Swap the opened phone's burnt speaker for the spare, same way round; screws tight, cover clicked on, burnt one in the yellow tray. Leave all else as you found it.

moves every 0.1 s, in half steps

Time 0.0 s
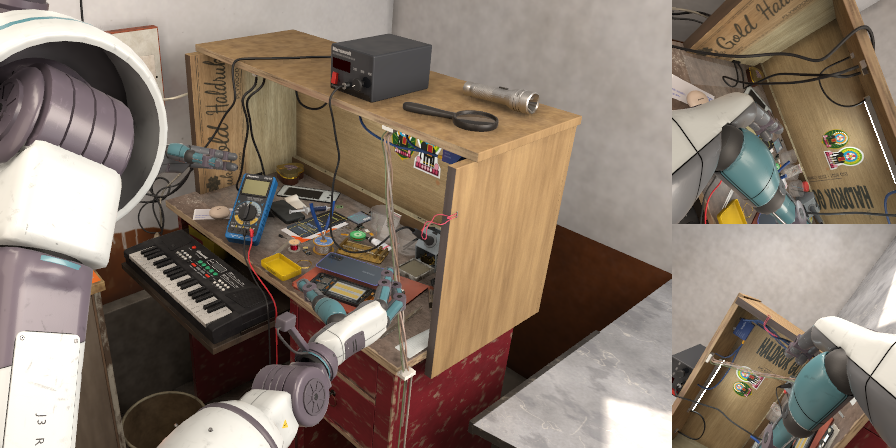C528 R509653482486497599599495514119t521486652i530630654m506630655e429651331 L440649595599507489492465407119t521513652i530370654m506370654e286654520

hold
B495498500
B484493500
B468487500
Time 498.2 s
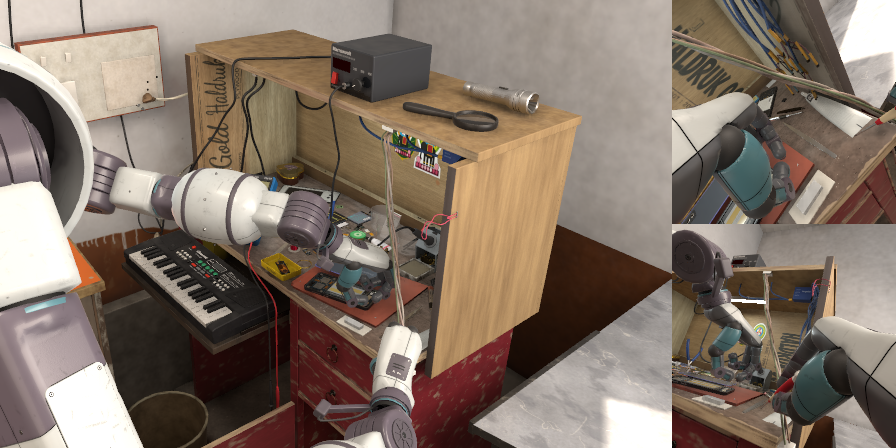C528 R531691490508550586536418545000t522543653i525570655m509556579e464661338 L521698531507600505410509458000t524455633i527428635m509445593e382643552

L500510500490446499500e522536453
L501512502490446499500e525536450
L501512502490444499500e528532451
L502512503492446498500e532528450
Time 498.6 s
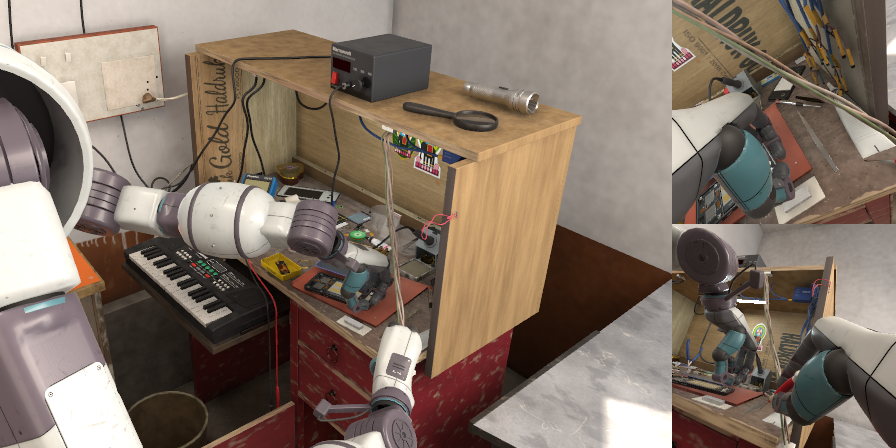C528 R531691490508550586536418545000t522543653i525570655m509556579e464661338 L520701531506600499432503427000t524455633i527428635m509445593e386650543

L503512501492446498500e534526449
L503510501493452500500
L501516502496470501500
L502516503500488500500
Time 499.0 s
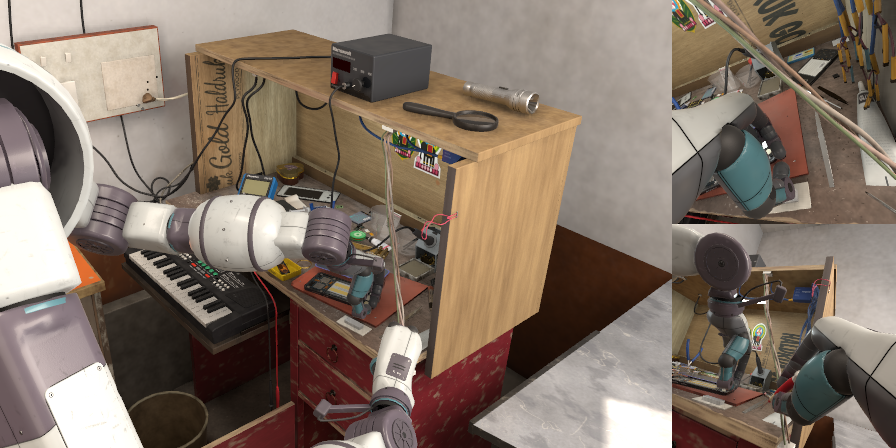C528 R531691490508550586536418545000t522543653i525570655m509556579e464661338 L520703530508600495457499410000t524455633i527428635m509445593e391654534

hold
hold
L500500500
hold
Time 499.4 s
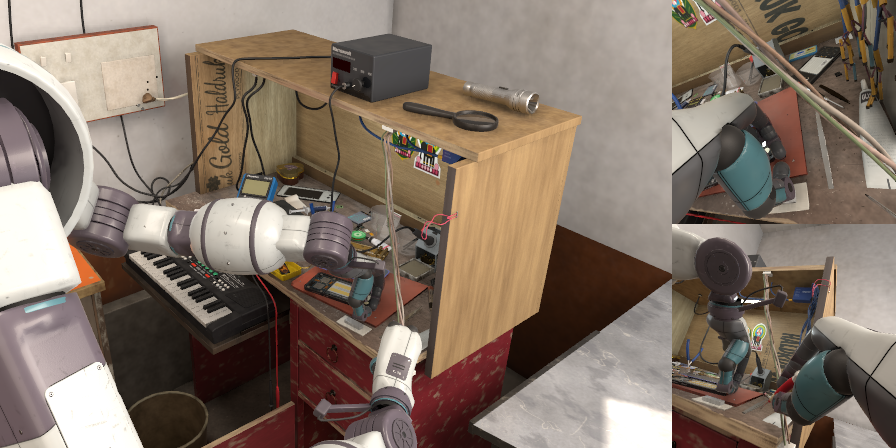C528 R531691490508550586536418545000t522543653i525570655m509556579e464661338 L521704531508600495458499409000t524455633i527428635m509445593e392655534

L502500499
L510500501
L516502499
L519502500
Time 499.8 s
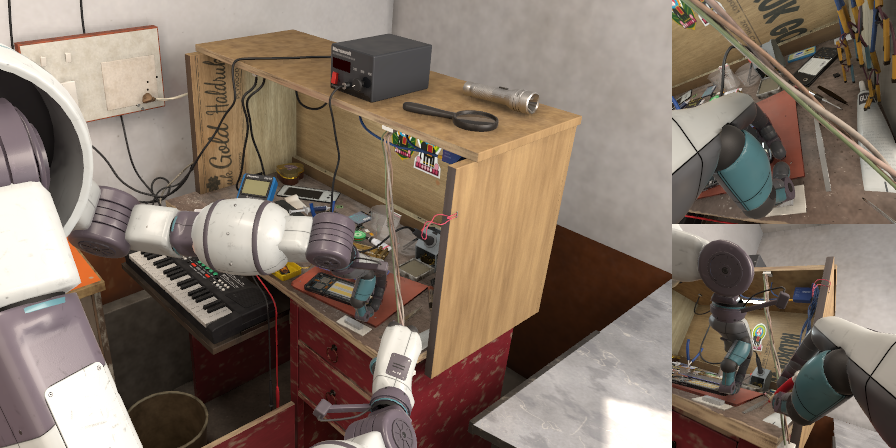C528 R531691490508550586536418545000t522543653i525570655m509556579e464661338 L522705531508600495458499409000t524455633i527428635m509445593e393654533

L518502498
L512502500
L504504499
hold
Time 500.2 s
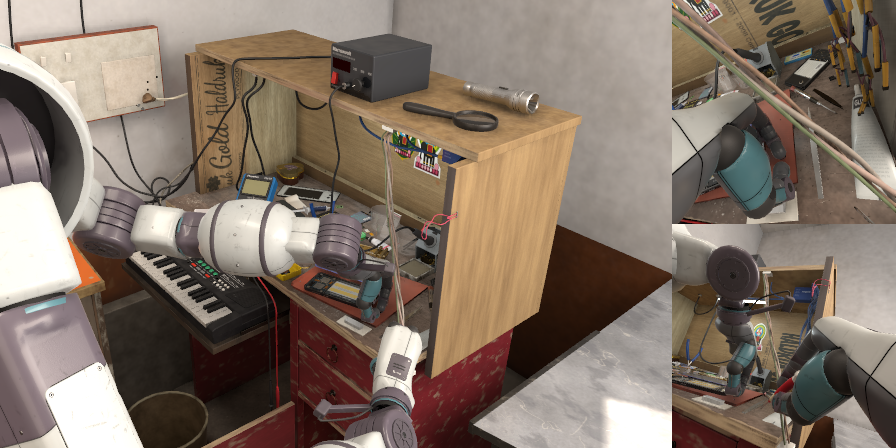C528 R531691490508550586536418545000t522543653i525570655m509556579e464661338 L525705530508600496458499409000t524455633i527428635m509445593e395654532

L500502500
hold
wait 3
L498500501
hold
